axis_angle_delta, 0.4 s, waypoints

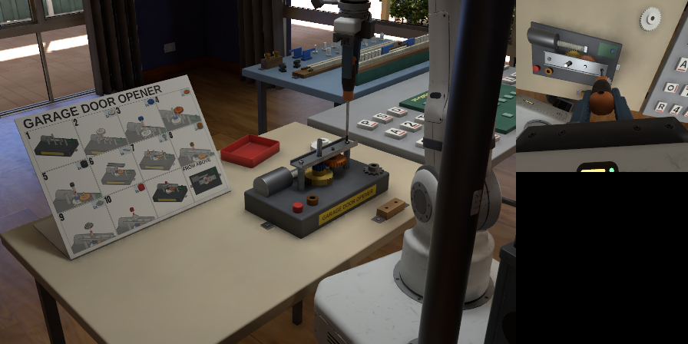R 500 -117 293, 1 0 -100, 54 -84 0, 31. Base. Camera -491 636 645, 80 -41 -44, -47 -88 -3

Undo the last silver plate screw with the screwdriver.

position: 0.0 0.0 -0.5; rotation: 0.00 0.00 1.00 29.5; gripper: 2.2
